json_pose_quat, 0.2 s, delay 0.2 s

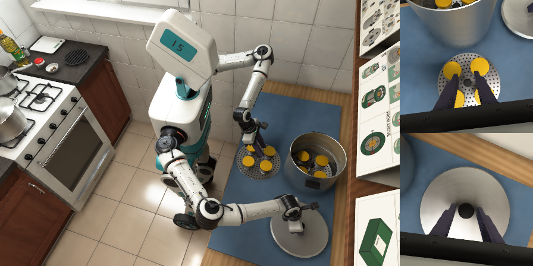R 620 -314 50, 33 7 -94, 20 -98 -1, 52. L 413 -9 119, 43 -3 -90, -7 -100 0, 39. Base. Camera 394 -747 1273, -22 54 -81, 96 26 -8
{"right": {"position": [0.620, -0.314, 0.050], "rotation": [0.021, -0.980, -0.096, -0.172], "gripper": 0.052}, "left": {"position": [0.413, -0.009, 0.119], "rotation": [0.007, 0.975, -0.033, 0.220], "gripper": 0.039}, "base": [0.000, 0.000, 0.000]}

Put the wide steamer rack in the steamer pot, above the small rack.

{"left": {"position": [0.402, -0.008, 0.104], "rotation": [0.008, 0.975, -0.033, 0.218]}}
